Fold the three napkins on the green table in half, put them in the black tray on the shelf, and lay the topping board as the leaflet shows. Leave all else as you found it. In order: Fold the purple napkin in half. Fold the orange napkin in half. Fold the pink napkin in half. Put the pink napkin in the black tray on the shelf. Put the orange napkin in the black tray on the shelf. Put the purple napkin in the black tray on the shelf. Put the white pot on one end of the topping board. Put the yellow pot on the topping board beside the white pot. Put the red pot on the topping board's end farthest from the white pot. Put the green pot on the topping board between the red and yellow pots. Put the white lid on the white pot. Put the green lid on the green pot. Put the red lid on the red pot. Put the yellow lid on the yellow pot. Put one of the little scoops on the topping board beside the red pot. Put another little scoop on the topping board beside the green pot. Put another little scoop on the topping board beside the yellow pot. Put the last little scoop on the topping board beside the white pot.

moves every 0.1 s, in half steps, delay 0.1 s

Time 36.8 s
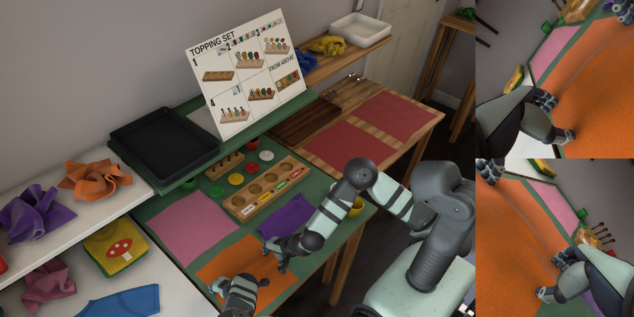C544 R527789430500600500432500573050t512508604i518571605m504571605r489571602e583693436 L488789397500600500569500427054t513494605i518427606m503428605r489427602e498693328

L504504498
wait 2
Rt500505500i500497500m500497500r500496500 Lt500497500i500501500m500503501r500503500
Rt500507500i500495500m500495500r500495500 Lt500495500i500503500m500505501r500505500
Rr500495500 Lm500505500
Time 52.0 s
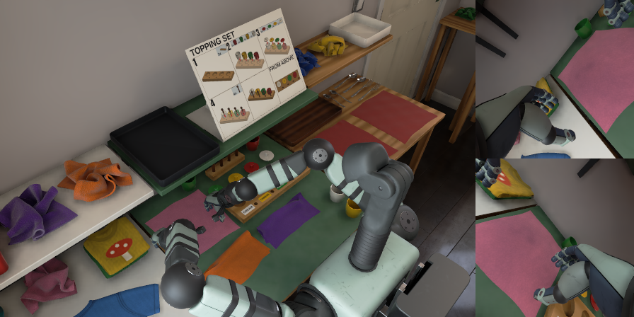C544 R478767461500600500431500573056t512505604i518573605m503573605r489574602e556688451 L442767427500600500569500428055t512494605i518427606m504426605r489427603e473685349

hold
R500508524 L497510525
R498518545t500501500i500499500 L496522548m500501500
R499524555 L495526557
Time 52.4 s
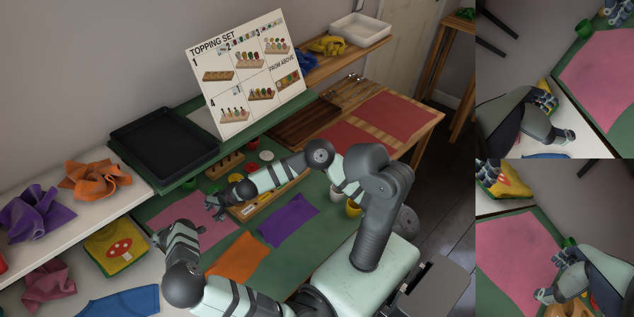C544 R478767462500600500431500573056t512505604i518573605m503573605r489574602e556689452 L442767429500600500569500428055t512494605i518427606m504426605r489427603e472685351

R498524552r500499500 L495524553t500499500i500501500r501501500
R499522543m500499500 L498524545t501496500
R499520536t500501500m501500500 L499522540t501492500i499503500m500502500
R499520533i500499500m500499500 L498522535t501500500i500499500m500501500
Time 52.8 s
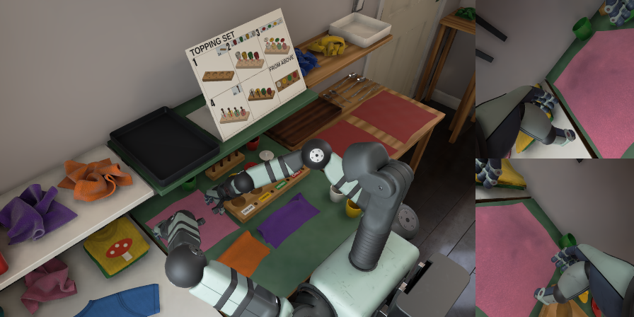C544 R477773473500600500431500573055t512506604i518573605m503573605r489573602e556693456 L441774440500600500569500427054t512494605i518427606m504427605r490427603e472689363

R501524530r500499500 L497524529499502502500t500502500i500500499
R503524524m500499500 L497524525
R502524518 L499522519i500501500
R503524514 L501522513
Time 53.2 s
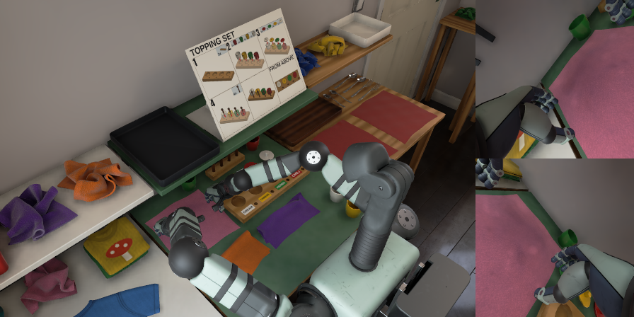C544 R476778480500600500431500573053t513506604i518572605m503572605r489572602e555698458 L440779447500600499568499427052t513492605i518428605m504428605r490427603e472693371

R502524508 L500522507
R500522507 L501522506
R502522504 L502520504
R503520502 L502516501
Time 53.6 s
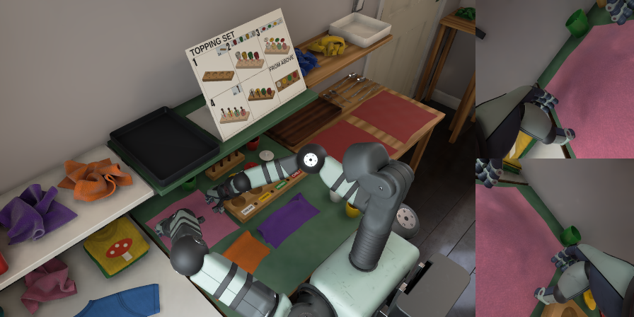C544 R476783482500600500431500573053t513506604i518572605m504572605r489572602e554701460 L439784449500600499568500427052t513493605i518428605m504428605r490427603e472697374

R504518501 L501512498
R503516499 L503512499
R503512499 L503512499
R503510499 L503508499
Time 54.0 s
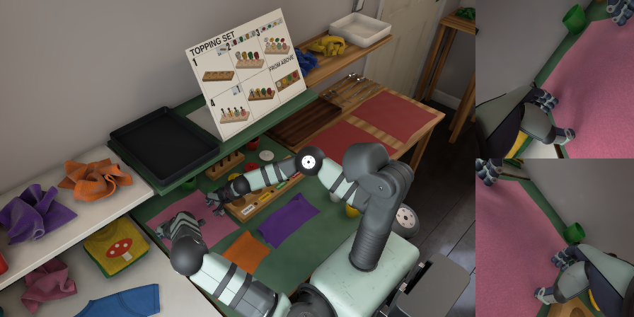C544 R476787483500600500431500573053t513506604i518572605m504572605r489572602e553704460 L439788450500600499568500427052t513493605i518429605m504428605r490427603e472699375

R503508499 L503506499
hold
hold
R503506499t500504500i500496500m500496500r500496500 Lt500497500i500503500m500503500r500503500
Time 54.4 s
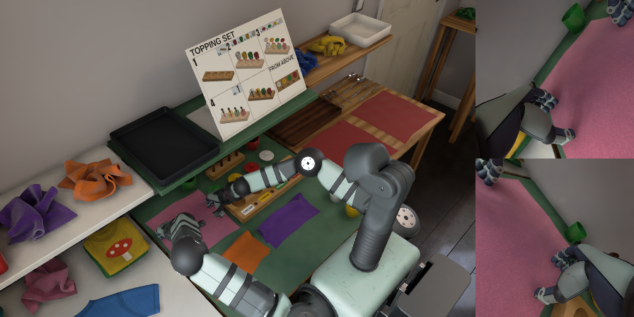C544 R476789483500600501431499573053t513506604i518572605m504572605r489572602e553705460 L439789450499600500568501427052t513493605i518429605m504429605r490427603e471700376

Rt500506500i500495500m500495500r500495500 Lt500495500i500505500m500505500r500504500
Ri500495500r500495500 Lr500504500
Ri500495500m500495500r500495500 Lt500495500i500505500m500505500r500505500
Rt500505500i500495500m500495500r500495500 Li500505500m500505500r500505500
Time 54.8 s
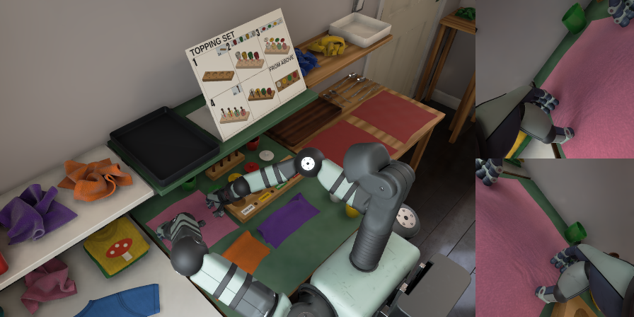C544 R476789483500600501431499573047t512509604i518567605m504569605r489567602e553705460 L439789450499600500568501427046t513490605i518431605m504432605r490431603e471700376

Rt500505500i500495500m500495500r500495500 Lt500496500i500505500r500505500
Rt500505500i500495500m500495500r500495500 Lt500496500i500505500m500504500r500506500
Rt500505500i500495500m500495500r500495500 Lt500496500i500505500m500504500r500506500
Rt500505500i500495500m500495500r500495500 Lt500495500i500506500m500504500r500506499
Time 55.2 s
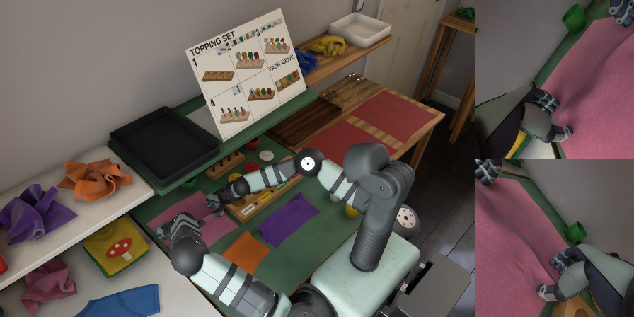C544 R476789483499600500431499573039t512512604i518563605m504564605r489561602e553705460 L439788450499600500568501427039t513487605i518435606m504437605r490438603e471700376

Rt500505500i500494500m500495500r500495500 Lm500504500r500506500
Rt500505500i500494500m500495500r500495500 Lt500495500i500506500m500504501r500506500
Rt500505500i500494500m500495500r500495500 Lt500495500i500506500m500504501
Rt500505500i500493499m500495500r500495500 Lt500495500i500507500m500505500r500506500
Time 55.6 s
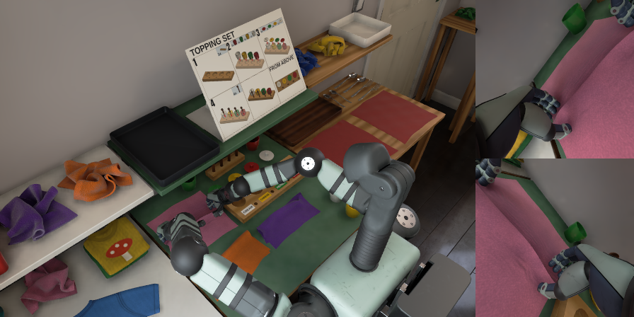C544 R476789483499600501431499573030t512516605i518560606m504558605r489555602e553705460 L439788450499600500568501427031t513483605i518438606m504442605r490445603e471700376

Rt500505500i500492499m500495500r500495500 Lt500494500i500507500m500506500r500506500
Rt500506500m500495500r500495500 Lt500494500i500508500m500506500r500506500
Ri500495500m500495500r500495500 Lt500494500i500509499m500505500r500506500
Rt500506500i500496500m500495500r500495500 L502506497498500499500t500495500i500509499m500506500r500506500
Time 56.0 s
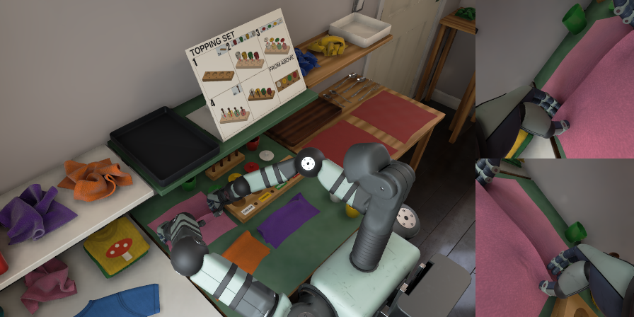C544 R476789483500600500431500573020t512519605i518552605m504552605r489549602e553705460 L439788450499600501568501427018t513477605i518444606m504448606r490452603e471700376

Rt501507499i500496500m500495500r500495500 Lt500494500i500509499m500506500r500506499
Rt501503499i500495500m500495500r500495500 Lt500494500m500506500r500506499
Ri500495500m500495500r500494500 Lt500493500i500506500m500506500r500505500
Ri500495500m500495500r500494500 Lt500492499i500506500m500506499
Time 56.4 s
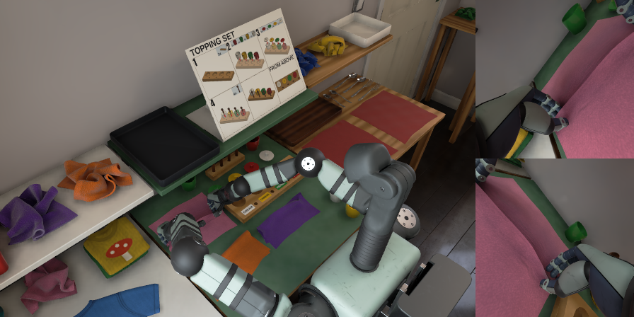C544 R476789483500600500431500573012t512522604i518547605m504546605r489543602e553705460 L439788450500600500568501427007t513473606i518453606m504455606r490459602e471700376

Ri500495500m500495500 Lt500496499i500506499m500506499
Ri500495499m500495500 Li500507498m500505499
Ri500495499m500495500 Lt500487496i499505498m500502499
Rt500509499i499496499m500499499 Lt502473489i498512494m500505496
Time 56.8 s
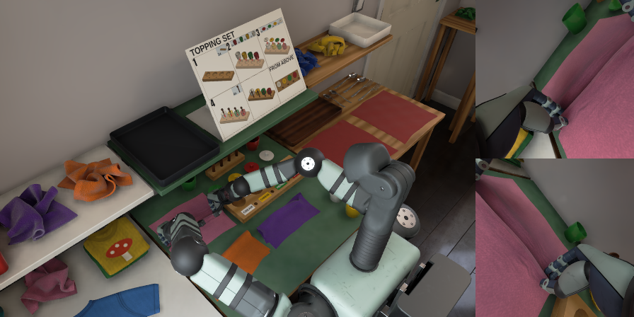C544 R476789483499600500431499573007t513522604i518541605m504540605r489538602e553705460 L439788450500600500568500427001t513472606i518458606m504460606r490462603e471700376

Rt502523493i498489495m500495497 Lt505461480i497519490m501508494
Rt504535484i498482490m501491494 L502506497t506460477i499522488m501510493
Rt504537481i496480488m501488493 Lm502510494
Ri495483490
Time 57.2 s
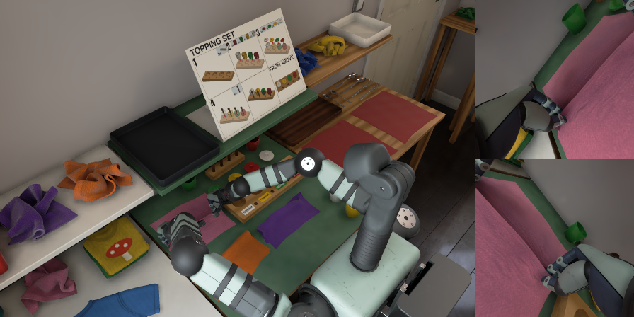C544 R476788483499600500431499573000t513526604i519538604m503540605r489538602e553705460 L439788450500600500568501427000t513468605i517457605m503458605r490462603e471700376

Rt504536482i496481489m502488494
Rt504536481i496480488m501487493 Lm501512493
Ri496479487
Rt504536480
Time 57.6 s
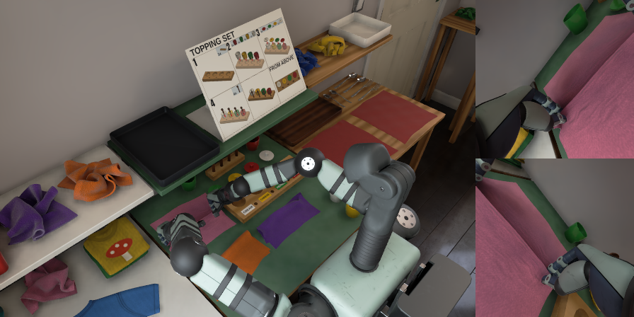C544 R476788483499600500431499573000t513528604i518539605m503540606r489538602e553705460 L439788450499600501569501427000t513467605i518456606m503458605r490462602e471700376

hold
hold
hold
hold
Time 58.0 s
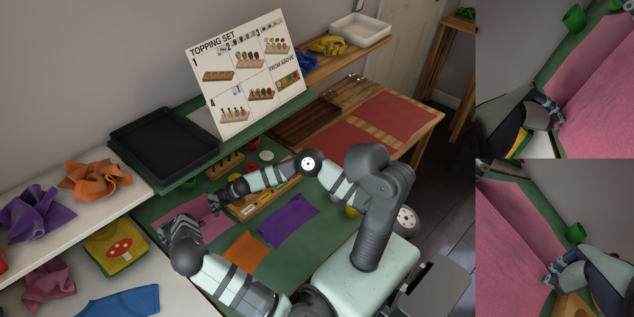C544 R476788483499600500431499573000t513528604i518539605m504540606r489538602e553705460 L439788450499600500568501427000t513466605i517457606m503458605r490462602e471700376

R506498502 L501498498
R507490500 L502490497
R507482500 L502480497
R507474497 L503472495
R507472497 L506470495
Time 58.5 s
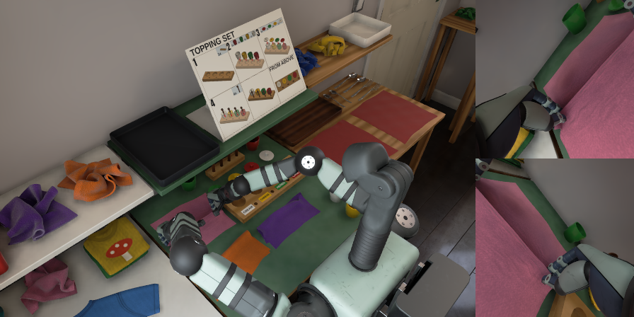C544 R476787483500600500431500573000t513528604i518540605m504539606r489538602e554703460 L439787450500600500568500427000t513466605i517457606m503458605r490462602e472698375

R507472497 L507470493
R509468494 L508468491
R512466489 L511466488
R517464485 L516464484
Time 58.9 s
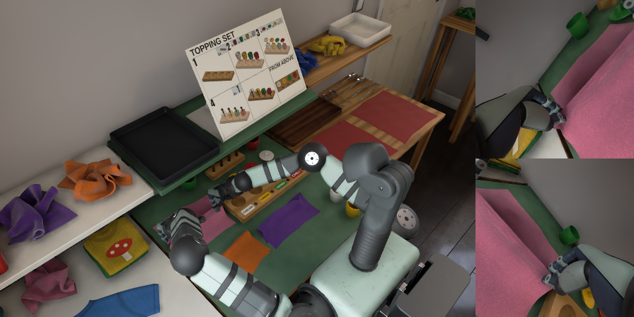C544 R477781482500600500431500573000t513528604i518540605m504539606r489538602e555699460 L440781448500600500568500427000t513466605i517457606m503458605r490462602e473694372

R521464480 L521462480e501482477
R522462479 L522462479
R522464479 L520464478
R521466480 L519466479
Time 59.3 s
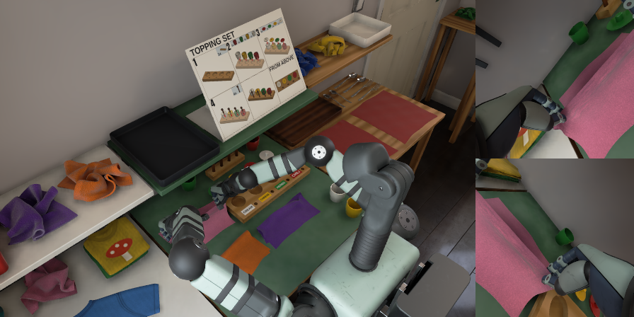C544 R481773478500600500431500573000t513528604i518540605m504539606r489538602e559692459 L444773444500600500568500427000t513466605i517457606m503458605r490462602e473689367

R522468482 L521468480
R522468482e516482501 L521468480
R522468479 L522468479
R522470479 L522470479
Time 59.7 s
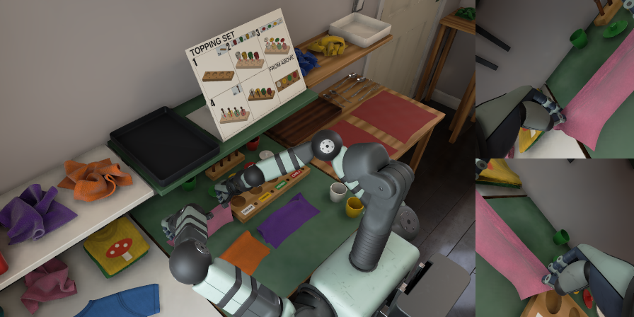C544 R485766474500600500431500573000t513528604i518540605m504539606r489538602e563686459 L448766440500600500568500427000t513466605i517457606m503458605r490462602e475684361

R522470479 L523470477
R523470477 L523470477
R522474479 L522474479
R516484487 L514484487
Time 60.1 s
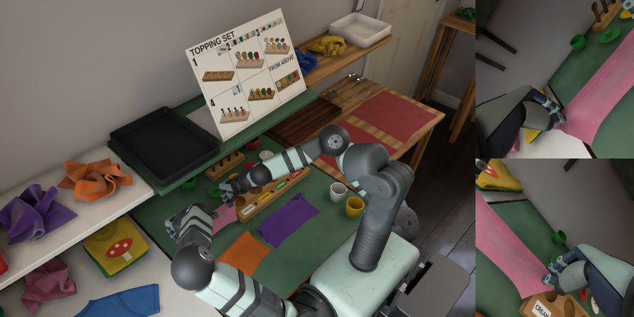C544 R489760469500600500431500573000t513528604i518540605m504539606r489538602e567681458 L452760435500600500568500427000t513466605i517457606m503458605r490462602e477680356

hold
hold
hold
L503498499
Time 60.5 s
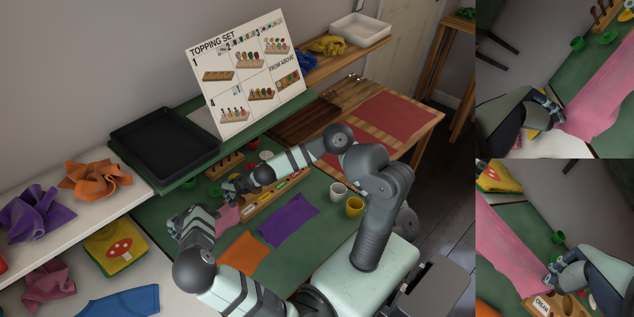C544 R491758468500600500431500573000t513528604i518540605m504539606r489538602e569680457 L453758434500600500568500427000t513466605i517457606m503458605r490462602e478679354

hold
hold
hold
hold
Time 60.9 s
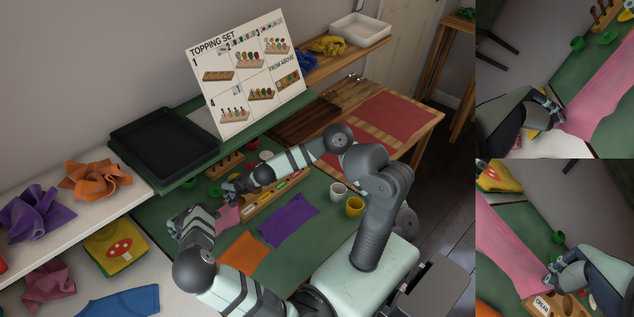C544 R491758467500600500431500573000t513528604i518540605m504539606r489538602e569680457 L454758434500600500568500427000t513466605i517457606m503458605r490462602e478679354

hold
R506504495 L510504490
R511512488 L516510484
R511514488 L515514486
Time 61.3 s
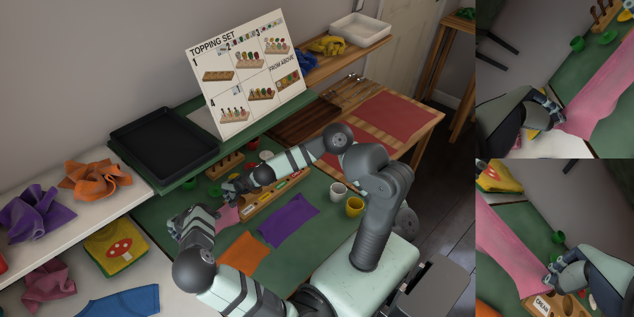C544 R491759467500600500431500573000t513528604i518540605m504539606r489538602e569680457 L454759433500600500568500427000t513466605i517457606m503458605r490462602e478679353

R506516495 L508516491
R501518503 L503518499
R496518509 L494518508
R490518515 L488518514
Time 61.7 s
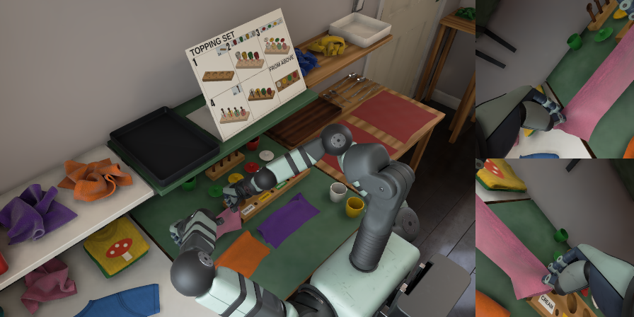C544 R492762466500600500431500573000t513528604i518540605m504539606r489538602e568681457 L456762431500600500568500427000t513466605i517457606m503458605r490462602e477680353

R485518521 L485516519
R482518522 L482518522
R482518522 L482518522
R485520521 L484518520
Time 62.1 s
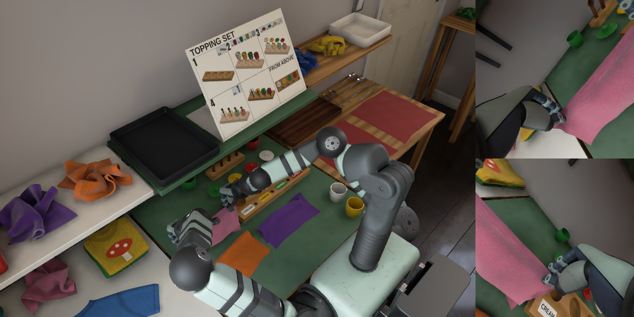C544 R488766470500600500431500573000t513528604i518540605m504539606r489538602e565685458 L452766435500600500568500427000t513466605i517457606m503458605r490462602e476682358

R485520521 L484520520
R484520520 L482520519
R484522520 L483520517
R485522519 L485522519
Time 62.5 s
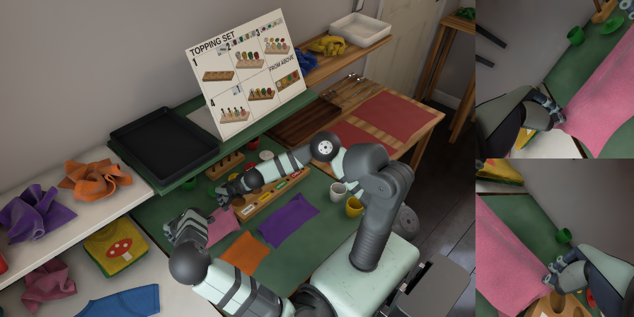C544 R484771474500600500431500573000t513528604i518540605m504539606r489538602e561689459 L448771440500600500568500427000t513466605i517457606m503458605r490462602e474686363

R486522520 L485522519
R488522518 L486520517
R488522518 L486520517
R489522516 L485520514
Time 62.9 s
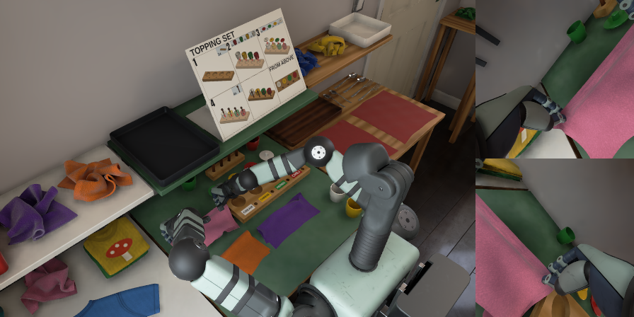C544 R480776479500600500431500573000t513528604i518540605m504539606r489538602e558694459 L444776444500600500568500427000t513466605i517457606m503458605r490462602e473690367

R490520515 L487520515
R490520515 L488520514
R490520515 L489520512
R491520513 L489520512
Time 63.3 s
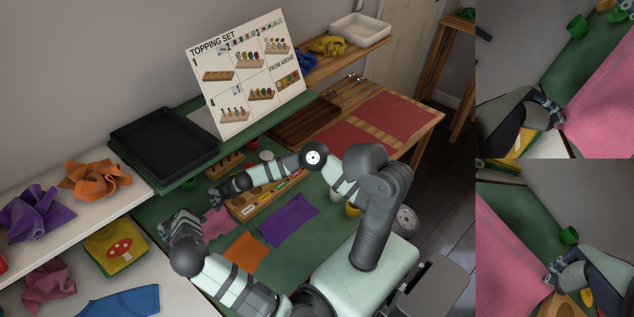C544 R477781482500600500431500573000t513528604i518540605m504539606r489538602e555699460 L441781447500600500568500427000t513466605i517457606m503458605r490462602e472694372

R491520513 L489520512
R492520512 L490520510
R495520511 L493518510
R498512506 L497510505
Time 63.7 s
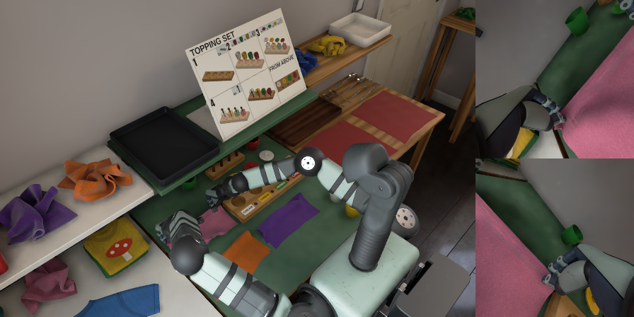C544 R474786485500600500431500573000t513528604i518540605m504539606r489538602e553704459 L438786450500600500568500427000t513466605i517457606m503458605r490462602e472698375

L499502502
hold
hold
hold
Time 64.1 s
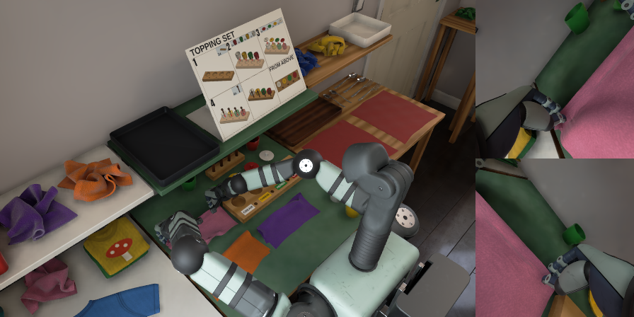C544 R473787485500600500431500573000t513528604i518540605m504539606r489538602e552706459 L437787451500600500568500427000t513466605i517457606m503458605r490462602e472700376

R503498502t504535482r500501500 L503498499t505464479m502512494
Rt503529488i497485492m501493495r500503500 Lt503472485i499517492m501507496r499498500
Rt501515496i499499498m500502498r500506500 Lt501489495i500505497m501499498r499493500
R503498499t499503500i500510502m499509500r500510500 Lt499502500i500495500m501494500r500492500
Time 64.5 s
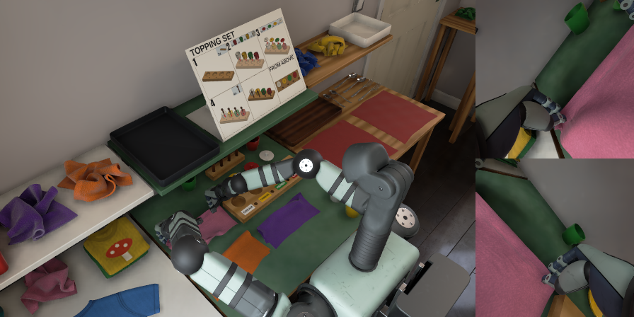C544 R473787486500600500431500573000t514529604i518541605m506541606r489539602e552706459 L437787451500600500568500427000t513467605i517456606m502458605r490461602e472700376

Rt499500500i499507500m497508499r500509500 Lt499503500m501494500r500493500
Rt499498501i499506500 Lt499504500i500496499m501495500r500495500
Ri499502499 Lm500498500
Rm500500501 Lt500501500i500499500r500498500
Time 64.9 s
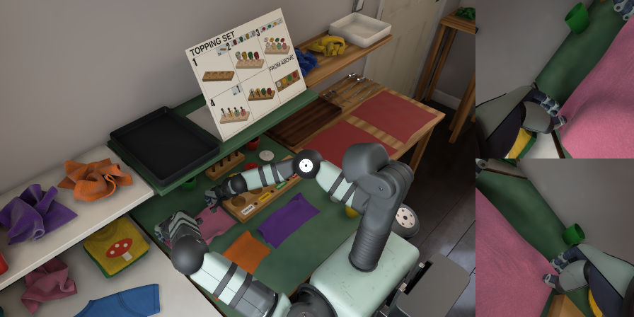C544 R473787486500600500431500573006t513530604i517549605m503549605r489549602e552706459 L437787451500600500568500427006t513470604i517452605m504451605r489452602e472700376

Rt500498500i500501500m500501500r500502500 Lt500502500i500498500m500499500r500497500
Rt500497500i501502500m500502500r500503500 Lt500503500i500498500m500498500r500496500
L503496499i500498500r500497500
R503496499
Ri500501500m500501500r500501500 Lt500502500i500498500m500498500r500498500
